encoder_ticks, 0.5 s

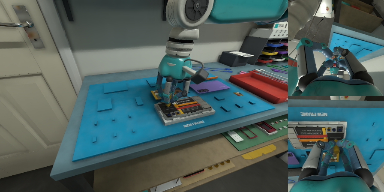R joints 54 60 -63 123 74 -85 37, 360 -229 64, -1 5 -100, 83 56 2, 7, tips 0 -10 122, 10 0 122, 0 11 123, -10 0 122. L joints 66 59 -61 124 -86 70 125, 356 123 159, -7 -41 -91, 63 69 -36, 6, tips 0 0 123, 19 0 91, 0 -19 91, -19 0 91. Torso joints 431. Base. Head -27 35. Camera 155 -40 261, 73 -37 -57, -45 -89 0
2659,2732,1335,3450,2889,1084,2473,7,0,-10,122,10,0,122,0,11,123,-10,0,122,2800,2715,1350,3456,1068,2847,3472,6,0,0,123,19,0,91,0,-19,91,-19,0,91,431,0,0,2048,1741,2446

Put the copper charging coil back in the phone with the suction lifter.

2705,2663,1289,3412,2875,993,2518,0,0,13,105,-22,-2,96,0,-20,100,21,-2,97,2801,2714,1350,3454,1069,2848,3471,6,0,0,124,20,0,92,0,-19,92,-20,0,92,431,0,0,2048,1741,2447
